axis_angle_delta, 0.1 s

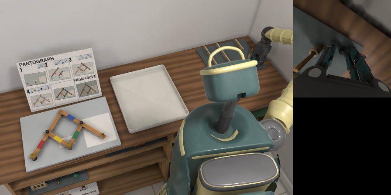R 823 -582 31, 0 0 -100, -92 -40 0, 38. Base. Camera -548 384 1497, 62 -10 -78, -15 -99 1

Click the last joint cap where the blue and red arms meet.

position: 0.0 0.0 0.0; gripper: 0.8
base: 0.0 0.0 0.0
